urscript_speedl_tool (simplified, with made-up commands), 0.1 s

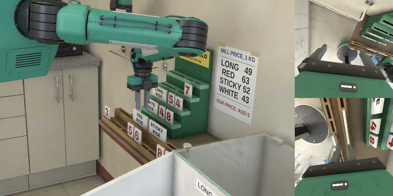R -7 532 1512, 0 100 -1, 88 0 48, 24. L -114 275 1884, 0 100 0, 62 0 -78, 110. Base. Camera 675, 1 31 95, 100 -2 0

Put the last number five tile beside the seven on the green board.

right: speedl(in_tool([0.015, -0.112, 0.126, 0.00, 0.00, 0.00]), a=5)
right: rq_move(199)
left: speedl(in_tool([0.000, 0.000, 0.000, 0.00, 0.00, 0.00]), a=5)
left: rq_move(0)
set_base([0.000, 0.000, 0.00])
